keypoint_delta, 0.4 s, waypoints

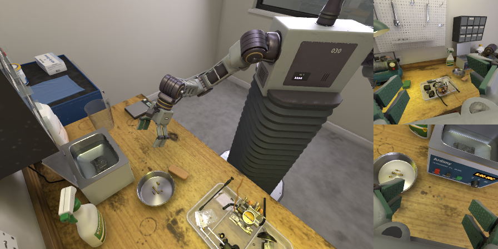R -137 563 507, -41 85 -34, -64 0 77, 112. L 606 267 356, -91 15 -38, -41 -27 87, 112. Camera 722, 2 69 72, 100 -3 0

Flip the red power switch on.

done
